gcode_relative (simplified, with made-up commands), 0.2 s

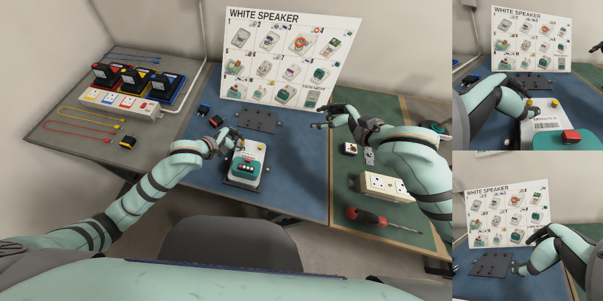R 461 -230 152, 33 72 -62, 91 -42 0, 33, tips 13 8 105, 13 70 105, 5 37 62. L 411 -21 67, 5 -77 -63, -100 -5 -1, 12, tips 13 -22 105, 13 -57 105, 6 -37 62. Base. Head 4 54. Camera 133 4 539, 47 4 -88, 7 -100 -1

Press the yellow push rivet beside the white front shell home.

T1 G91 G1 X0.0 Y0.0 Z0.0 A0.0 B0.0 C0.0 S32.9
T2 G91 G1 X-3.7 Y0.1 Z-2.1 A0.0 B0.0 C0.0 S12.7
